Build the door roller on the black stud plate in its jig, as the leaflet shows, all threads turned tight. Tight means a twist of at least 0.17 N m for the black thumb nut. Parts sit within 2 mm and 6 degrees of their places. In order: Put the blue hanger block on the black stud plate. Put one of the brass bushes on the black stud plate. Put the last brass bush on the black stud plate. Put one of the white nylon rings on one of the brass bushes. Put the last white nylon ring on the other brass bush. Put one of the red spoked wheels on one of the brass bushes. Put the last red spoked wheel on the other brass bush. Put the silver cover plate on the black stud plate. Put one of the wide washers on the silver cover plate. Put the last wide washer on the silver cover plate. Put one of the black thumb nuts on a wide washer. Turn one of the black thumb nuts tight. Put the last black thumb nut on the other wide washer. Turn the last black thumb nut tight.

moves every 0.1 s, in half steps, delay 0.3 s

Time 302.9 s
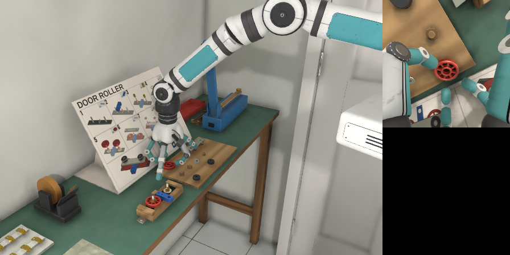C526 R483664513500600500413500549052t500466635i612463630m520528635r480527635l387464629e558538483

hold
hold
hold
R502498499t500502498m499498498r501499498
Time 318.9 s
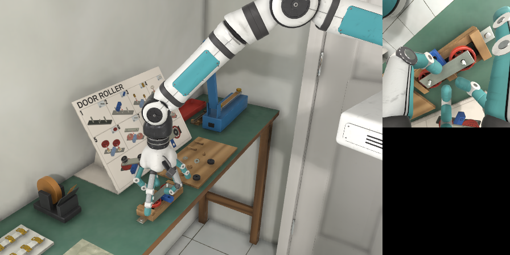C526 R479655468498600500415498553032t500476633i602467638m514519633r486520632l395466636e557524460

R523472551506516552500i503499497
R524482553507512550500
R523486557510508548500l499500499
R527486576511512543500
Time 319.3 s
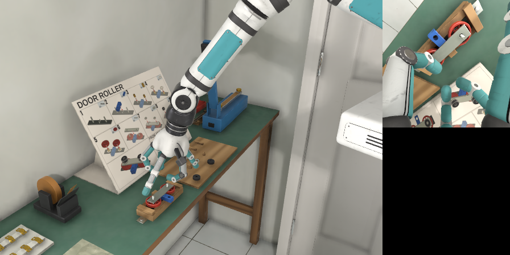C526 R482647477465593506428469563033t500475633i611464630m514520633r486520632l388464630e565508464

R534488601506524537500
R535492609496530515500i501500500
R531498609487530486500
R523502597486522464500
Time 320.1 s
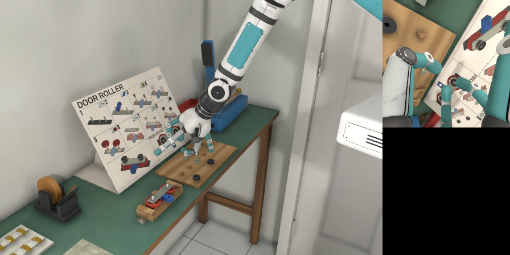C526 R493646514459590517452463580033t500475633i613464629m514520633r486520632l387464629e572505481

R511526543477520458500
R510532526484516470500
R507534510494508487500
R504524500
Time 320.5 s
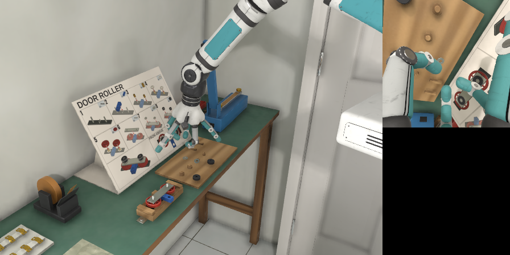C526 R496651525494600503455495589033t500475633i613464629m514520633r486520632l387464629e567519489

R504508498500500500500
R502498499
hold
Rt500501499m499499499
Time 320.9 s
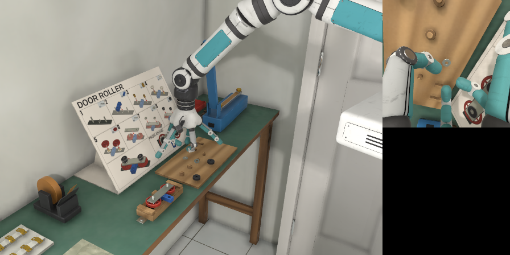C526 R497656527500600500458500591033t500475633i613464629m514520633r486520632l387464629e565526491

R502512499
R502530499t500505497i499500501m497496497r502497498l502500502
R502538499t500502500i500499500m499498500r501498500l500499500
R502536499t500502499i499500500m499498499r501498499l501500501
R503530501t500498501m501501501r499501501l499500499
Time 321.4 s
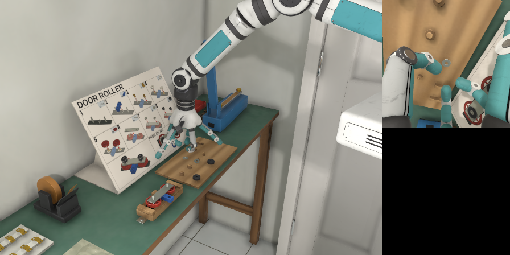C526 R497658526500600500458500591032t500476632i613464629m514519632r486520632l387464629e564529491

R503522501t500500501i501500499m500500501r501500500
R503512501t500504498i501500499m498497498r503497498l503501502
R502502499t500508495i498501501m495494496r505494496l506502505
Rt500500501i503499497m500500501r500499501l499500499
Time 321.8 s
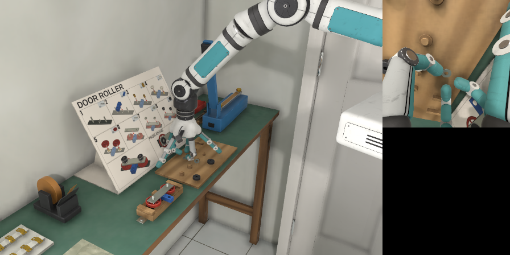C526 R497666527500600500458500591028t500478632i609464632m513517632r486518632l388463630e563534492

Ri503499497
Rt500496504i506498495m502502503r498502503
Rt500503501m498498501r501498501
Rt500505500i504499496m497496500r503497500
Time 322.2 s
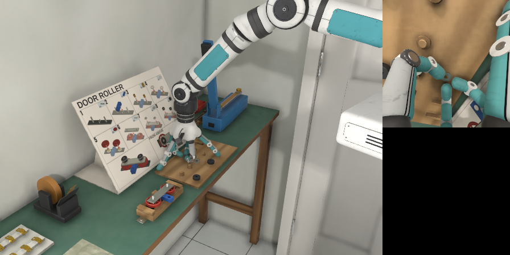C526 R496667526500600500458500591018t500483629i608465634m510514630r490515630l391465632e563534492

Rt500505500r503496500
Rt500505500m497496500r503496500
Rt500505500m497496500r503496500
Rt500505500m497496500r503496500
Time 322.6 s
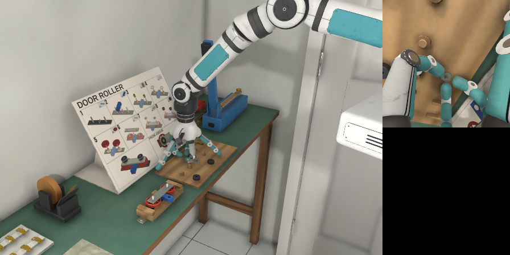C526 R497667526500600500458500591018t500483632i612464629m510513632r490514632l387464629e563534492

Rt500501499m500499499r500499499
Rt500503497i497501503m499498497r502498497l503501503
Rt500503496i494502505m498497496r502497496l506501505
Rl506502505
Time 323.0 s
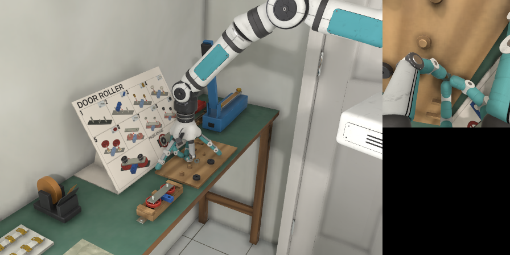C526 R497667526500600500458500591012t500487634i613464629m508511634r491512634l387464629e563534492

Ri494502505m498497498r502497498l506502505
Ri494502505l506502505
hold
Ri494502505l506502505
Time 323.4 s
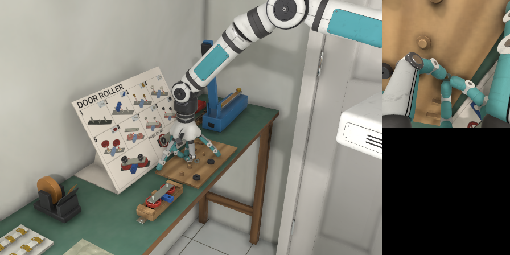C526 R497667526500600500458500591012t500486632i608465633m508511632r491512632l392465633e563535492

hold
R503484501i494502505l506502505
R502464499
R494452476
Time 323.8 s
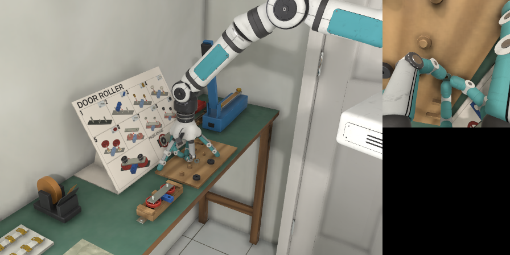C526 R497667526500600500458500591012t500486632i606466635m508511633r491512633l394466635e563534492

R486450445i500499500l500499500
R475458415
R469470396500498500500
R467478386
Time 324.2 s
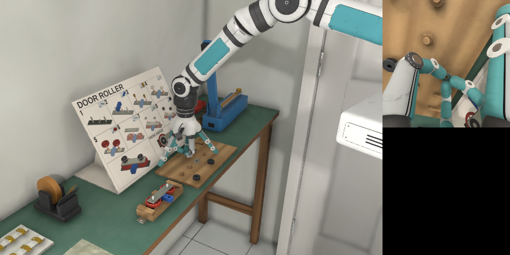C526 R495660523500600500458500591012t500486632i601468640m508511633r491512633l399467639e564527488

R468484383
R466486384
R466490384
R467494386500498500500
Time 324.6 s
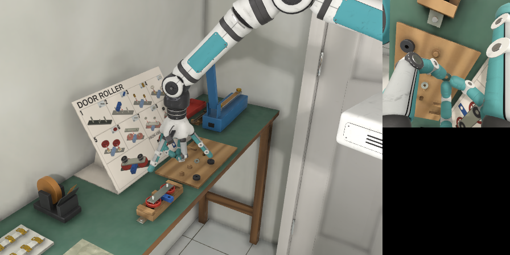C526 R489654503500600500457500591012t500486632i602467639m508511633r491512633l398466639e561523479

R468496385
R472496398
R479498419498498501500
R487508451
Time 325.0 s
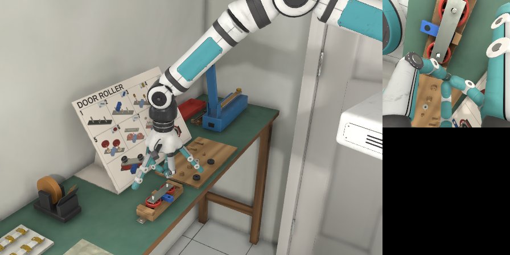C526 R480653475500600501457499590012t500486632i602467639m508511633r491512633l398466639e557524462

R494520476
R501518493
hold
R502496499
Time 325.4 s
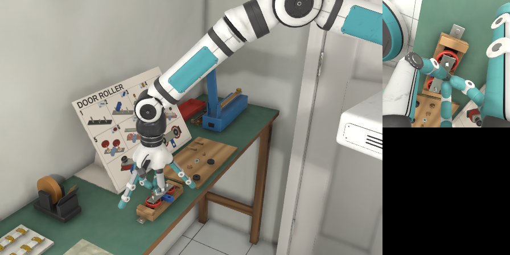C526 R475654460500600500456500590012t500486632i602467639m508511633r491512633l398466639e555528456

hold
R502498499
R502500499
R504502498
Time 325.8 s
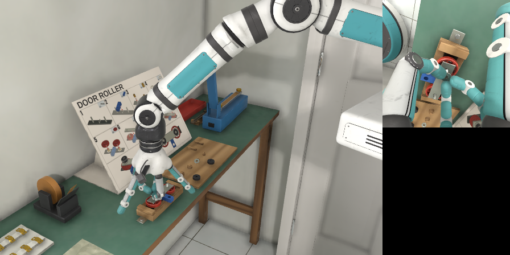C526 R475656459500600500456500590012t500486632i602467639m508511633r491512633l398466639e555529456

R504504500
R504506500
R503506501
R502506499
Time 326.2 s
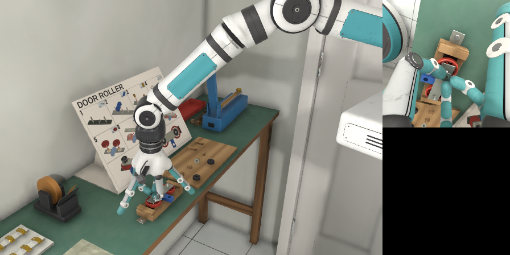C526 R475656459500600500456500590012t500486632i602467639m508511633r491512633l398466639e555529456

hold
hold
hold
R504500500t500502499m499498499r502498499
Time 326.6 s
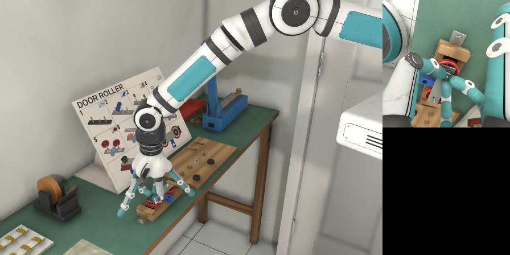C526 R475658459500600500456500590012t500486632i602467639m508511633r491512633l398466639e554531456

R504504500t500501500m500499500r500499500
Rt500499500m500501500r500501500
Rr499501500
Rt500498500m501501500
R503492501501500502500t500497500i502499499m502502500r498502500l498499499
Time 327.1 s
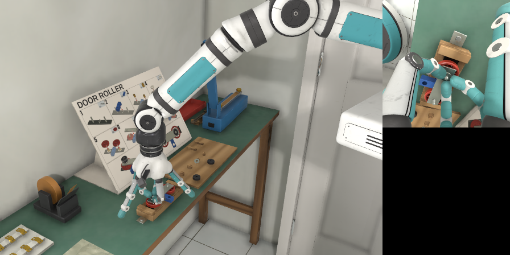C526 R475659459500600500456500590013t500486633i602467639m508511633r491512633l398466639e554531456

R504470505501500506500t500494500i506498495m504505500r497505500l494498495
R509450511500500515500t500493500i508498493m505506500r496506500l494499495
R519450527502500530500l492498494
R527462541504500542500t500497500i507498494l493499494
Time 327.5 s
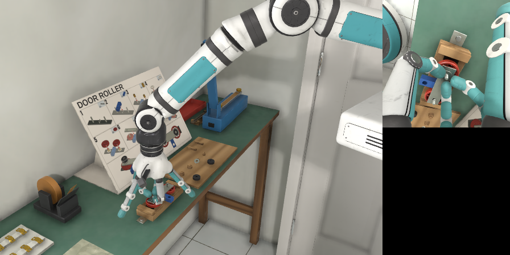C526 R475658459499600500456499590017t500484633i602466638m509513633r490513633l398466638e554530456

R533470553506500548500
R538476560509500551500i506498495l497499497
R539482564510500548500i506498494
R539486568513500544500i504499496
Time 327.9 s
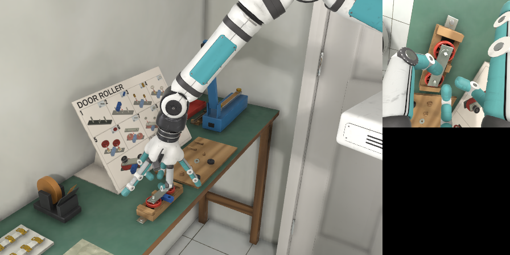C526 R479648468470595503458484590030t500477633i607465634m514518633r487519633l389464631e563510459

R542488580516502537500i503499497
R549490596518504525500
R553494604516504511500i502499498
R552498606511504486500i504499497
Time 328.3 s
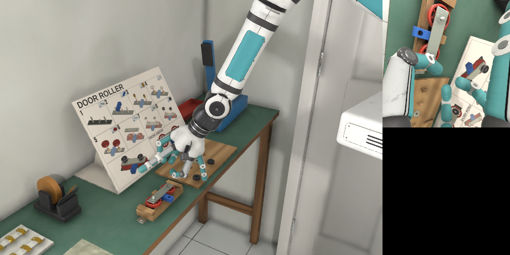C526 R487645483442580512467463587030t500477633i610464632m514518633r487519633l388463629e569503466

R547502600503502463500
R540504590494502452500i502499498
R535508579488502448500
R531510569483502448500
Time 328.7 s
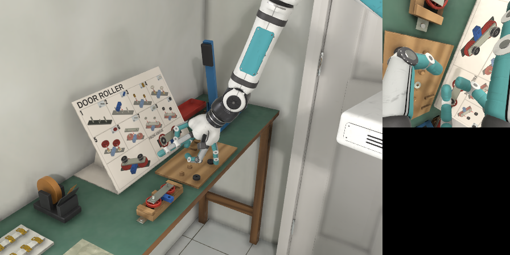C526 R498645505448584519465459585030t500477633i612464630m514518633r487519633l388463629e573501477

R526514563480502450500
R520524550480500454500
R516530537484498463500
R510532517491500480500
